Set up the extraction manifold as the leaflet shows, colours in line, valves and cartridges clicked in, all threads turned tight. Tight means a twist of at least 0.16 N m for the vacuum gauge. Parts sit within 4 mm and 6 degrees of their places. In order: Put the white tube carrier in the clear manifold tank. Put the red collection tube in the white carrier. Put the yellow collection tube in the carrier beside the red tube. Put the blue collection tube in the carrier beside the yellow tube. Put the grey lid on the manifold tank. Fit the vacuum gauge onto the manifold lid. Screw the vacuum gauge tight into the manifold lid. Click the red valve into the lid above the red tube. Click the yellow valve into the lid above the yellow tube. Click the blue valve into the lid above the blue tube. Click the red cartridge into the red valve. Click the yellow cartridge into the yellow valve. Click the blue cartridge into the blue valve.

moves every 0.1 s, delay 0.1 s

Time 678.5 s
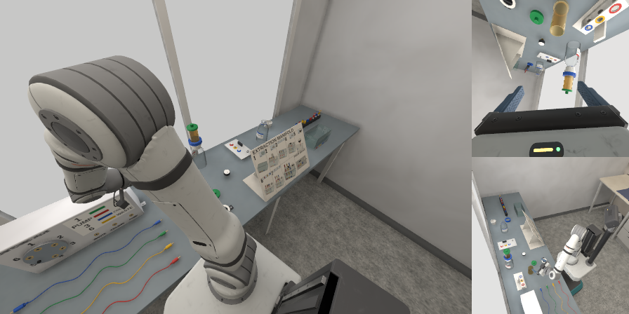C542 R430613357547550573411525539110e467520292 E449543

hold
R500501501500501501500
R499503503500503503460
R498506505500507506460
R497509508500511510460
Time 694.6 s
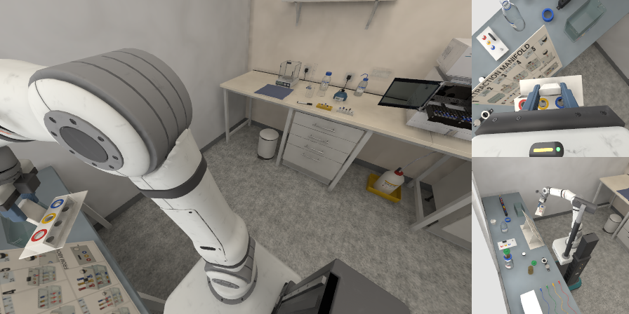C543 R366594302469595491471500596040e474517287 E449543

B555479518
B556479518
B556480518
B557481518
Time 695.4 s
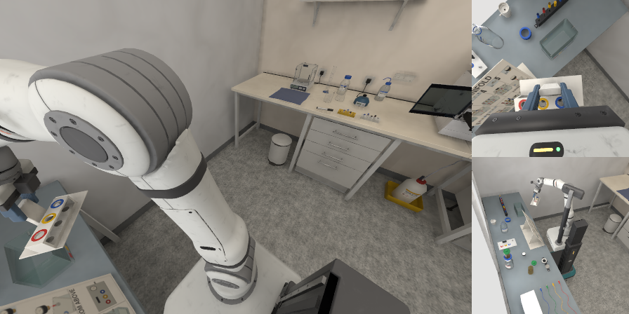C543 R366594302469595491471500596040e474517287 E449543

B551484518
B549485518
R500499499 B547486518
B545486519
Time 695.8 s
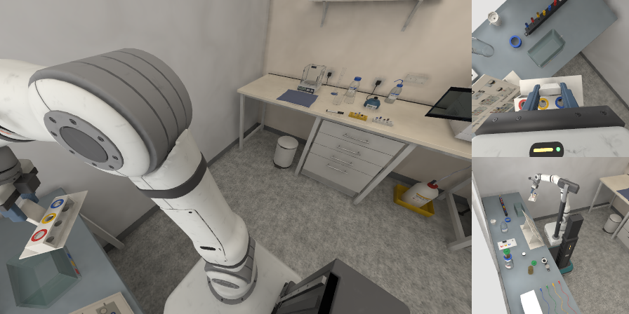C542 R366594302469594491471500596040e474517287 E449543

B542487519
B538487519
B534488518
B531488518
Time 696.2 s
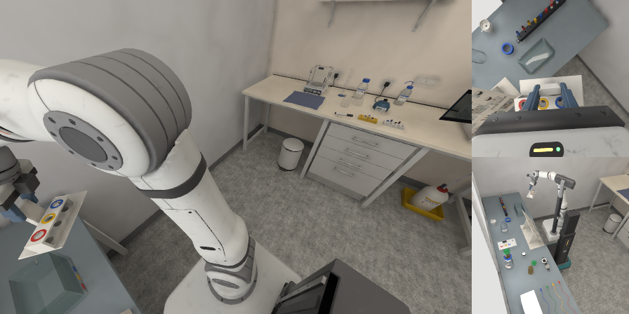C542 R366594302469595491471500596040e474517287 E449543

B527488519
B522488519
B518489519
B514489519
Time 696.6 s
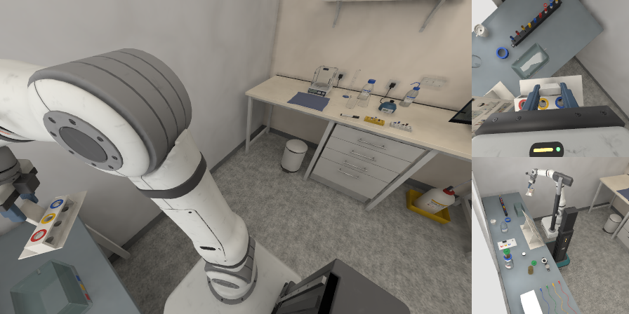C542 R366594302469595491471500596040e474517287 E449543

B510489519
hold
hold
hold
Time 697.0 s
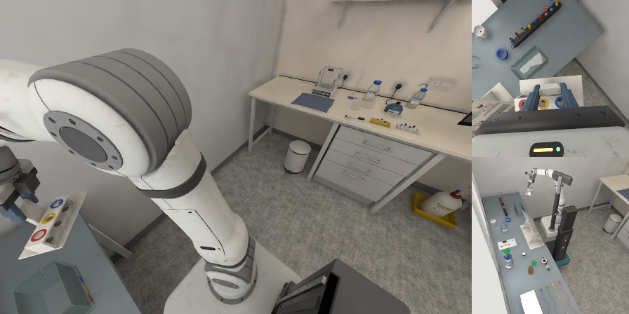C542 R366594302469594491471500596040e473517288 E449543

hold
hold
hold
hold
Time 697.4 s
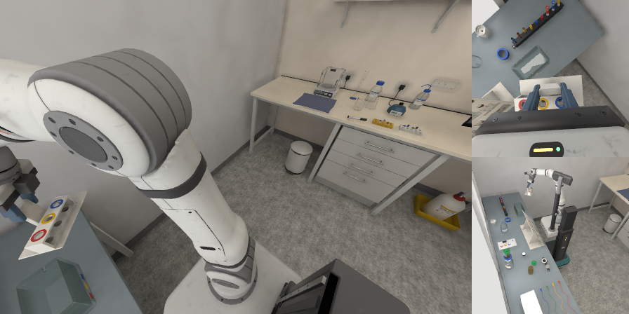C542 R366594302469595491471500596040e474517287 E449543

hold
hold
B500500500 E503500
E518501
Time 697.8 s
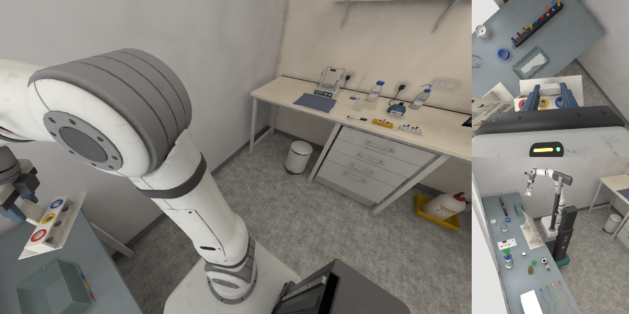C542 R366594302469594491472500596040e474517288 E449543

E544501
E577502
E608503
E633505
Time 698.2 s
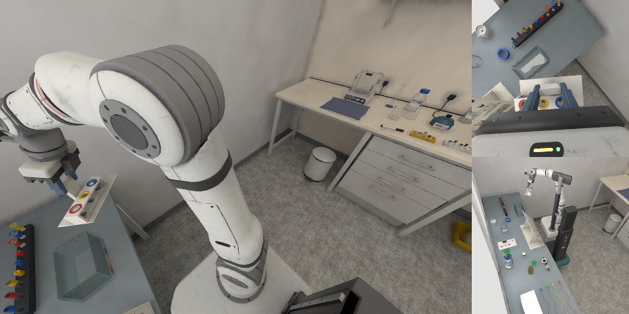C543 R389594335467594500498500600040e489517292 E464544

E651505
E660506
E659505
E649505
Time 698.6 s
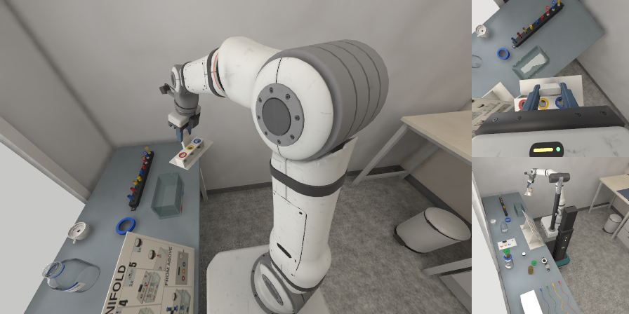C544 R475593381474594520559500581040e528517287 E502545

E629504
E601503
E567502
hold
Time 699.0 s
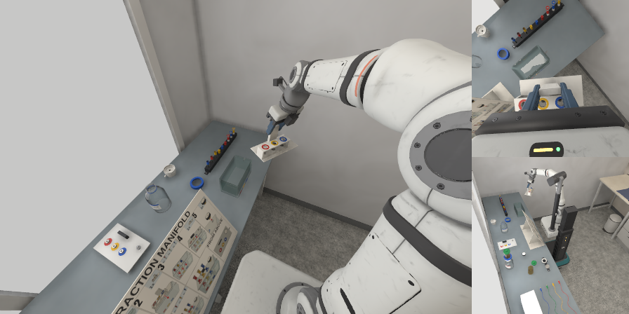C545 R547593376486594530590500544040e550517267 E529546

hold
hold
hold
hold
hold
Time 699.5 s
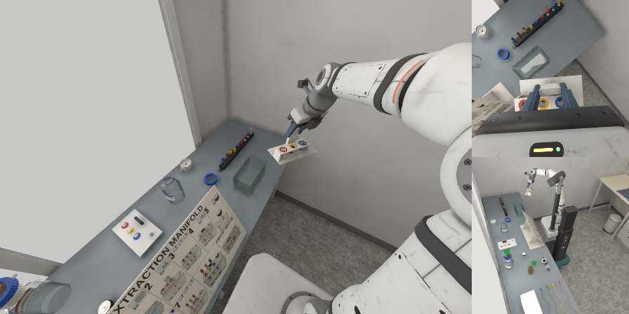C545 R554593373487594530592500539040e552517265 E533546

hold
R498505506500498500500
R496512513500495500500
R492522525500492500500
R489530533500489500500
R488535538500487500500
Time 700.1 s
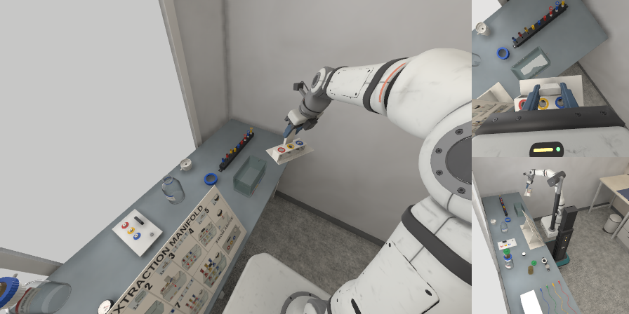C545 R552600381485594529588500547040e553520276 E533546

R488536539500486500500
R488535538500486500500
R488535538500486500500
R488535538500487500500
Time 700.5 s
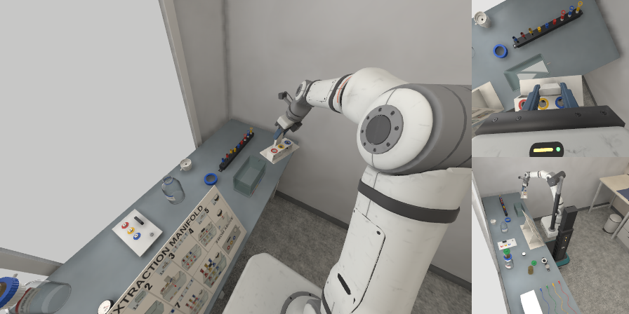C545 R546615397479595525577500564040e553531297 E533546

R488535538501487500500
R489533536501487500500
R490530532500488500500
R493522523500492500500
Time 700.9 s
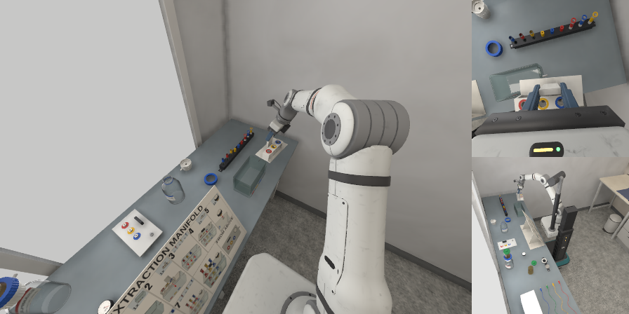C545 R542630413475595520563500578040e552545314 E533546

R495513513500496500500
R498504505501498500500
hold
hold
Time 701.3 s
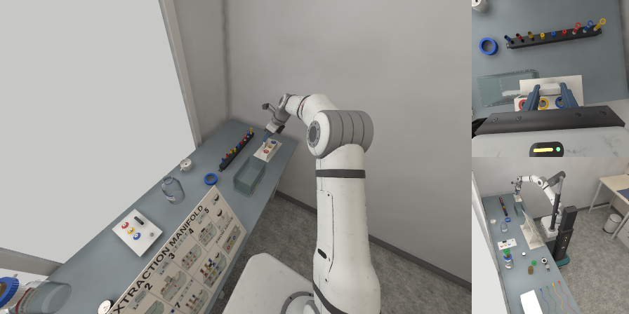C545 R540636418474595519558500582040e552550318 E533546

hold
hold
hold
R495500494500500501500
R488500486500499501500
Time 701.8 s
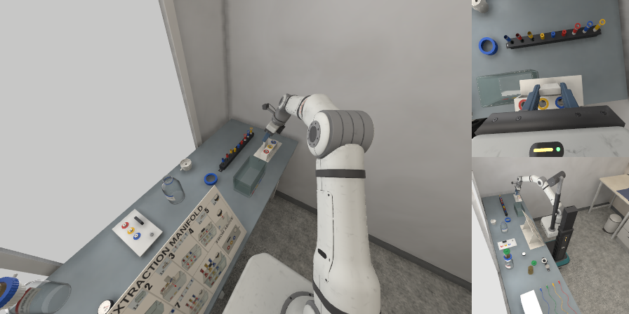C545 R540636418473594519558500582040e552549317 E533546

R478500475500498502500
R471501466500498503500
R467502460500498503500
R465502459501498503500
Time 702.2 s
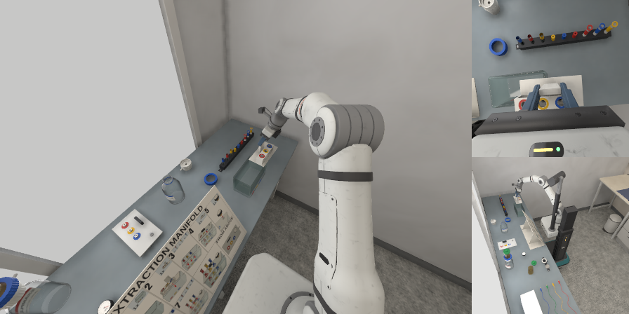C545 R530637406470593519556501583040e548540309 E533546

R467501462500498504500
R471502466500498503500
R479506475500498502500
R487509484
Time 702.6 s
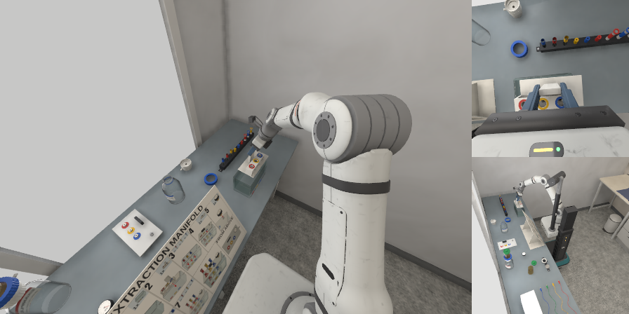C545 R517638391465592519554502584040e544533300 E533546

R494511493500499501500
R498511498
R503507500
R506503500
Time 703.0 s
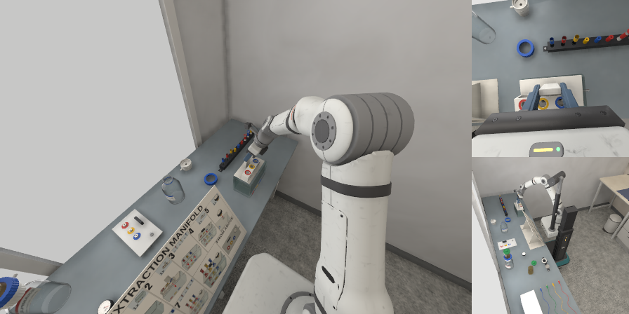C545 R514642388464591519553503585040e543534301 E533546

R504502501499500499500
R500504501499500497500
R497506500500500496500
R497506500500500495500
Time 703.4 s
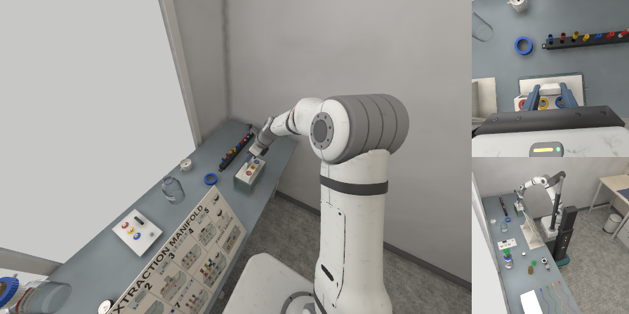C545 R515644389467592518553502585040e543535302 E533546

R498505500500500496500
R498505501500500497500
hold
hold
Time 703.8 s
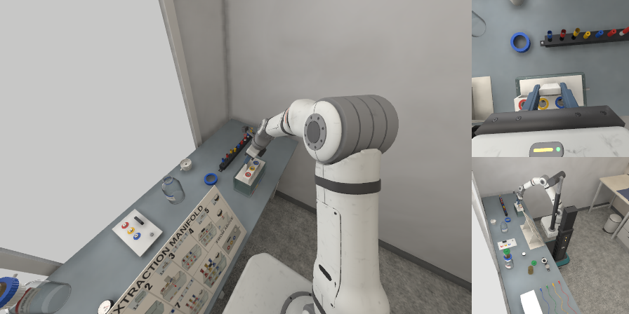C545 R514647389472594518553499585040e541536303 E533546

R500499499
hold
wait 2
R500507500
R500516500
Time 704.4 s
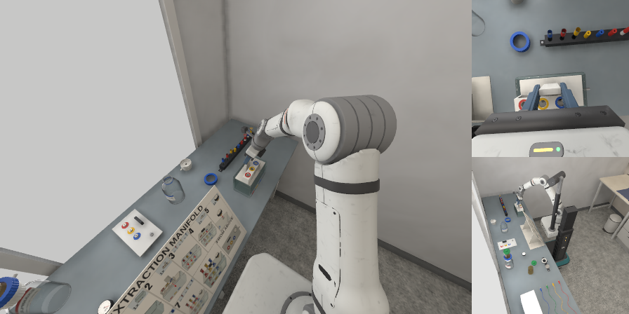C545 R514647389472594519553499585040e541536304 E533546

R500525500
R499529500
R499531499
R499530500
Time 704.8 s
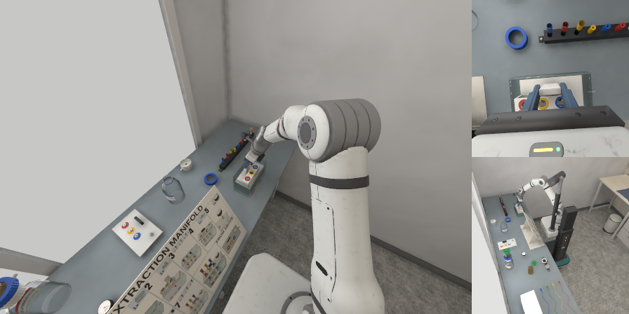C545 R514658389472594518553499585040e540541309 E533546

R499524500
R500518500
R500511500500500500500
R500508500
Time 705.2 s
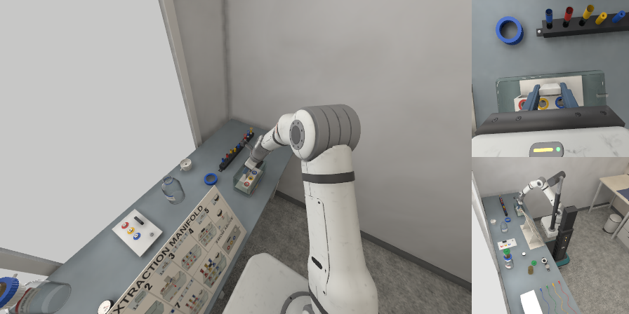C545 R514668388472594518553499585040e539545314 E533546

R500504500
hold
hold
hold
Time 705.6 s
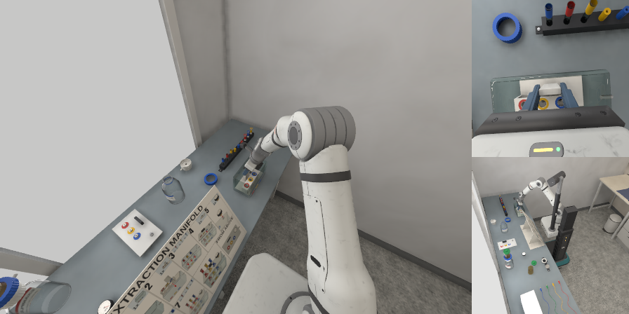C545 R514670388472594518553499585040e539546314 E533546

R500499500500500500515
hold
hold
hold
hold
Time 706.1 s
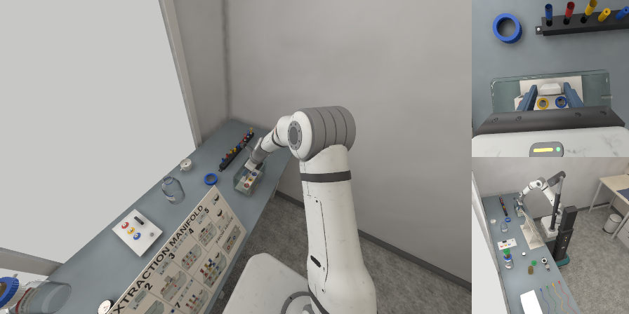C545 R514669389472594518553499585055e539546314 E533546

hold
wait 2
R500493500
R500484500
R500476500
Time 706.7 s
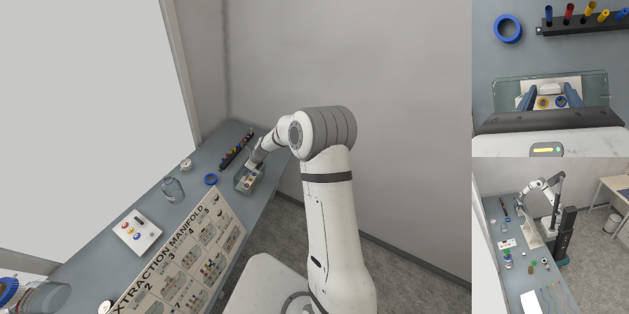C545 R514666389472594518553499585055e540544312 E533546

R498473501
R492478508
R485486516
R476494527500500501500
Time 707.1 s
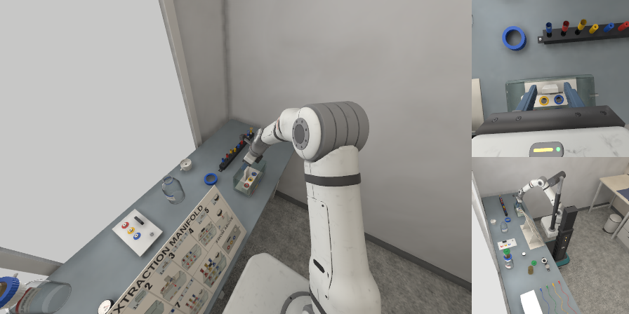C545 R511657392472594518553499585055e538542310 E533546

R470498535500500502474
R467500538501500502500
R466501538
R467501538501500501500
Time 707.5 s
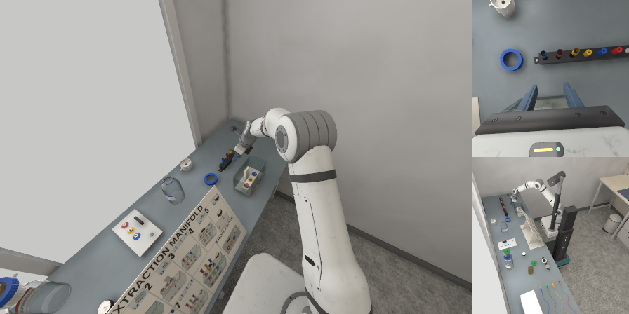C545 R497657407470594519553500585043e532553319 E533546

R468503536501500502500
R475506528
R483508519
R492509510
